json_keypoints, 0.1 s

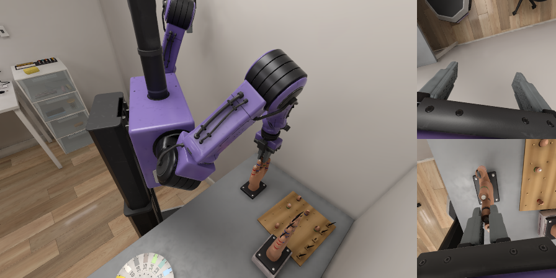R 433 -92 214, 0 0 -100, 42 -91 0, 15. L 249 500 598, 0 0 -100, 0 100 0, 94. Base. Camera 45 -566 816, 22 72 -66, 96 -28 1
{"right": {"points": [432.7, -91.4, 334.2, 425.6, -75.6, 214.1, 440.2, -107.4, 214.2]}, "left": {"points": [249.4, 499.8, 717.6, 249.5, 556.8, 597.6, 249.4, 442.8, 597.6]}, "base": [0.0, 0.0, 0.000]}

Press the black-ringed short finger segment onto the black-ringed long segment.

{"right": {"points": [432.8, -91.4, 331.8, 428.9, -82.5, 211.8, 437.2, -100.6, 211.8]}, "left": {"points": [249.7, 499.8, 717.5, 249.7, 556.8, 597.5, 249.7, 442.8, 597.5]}}
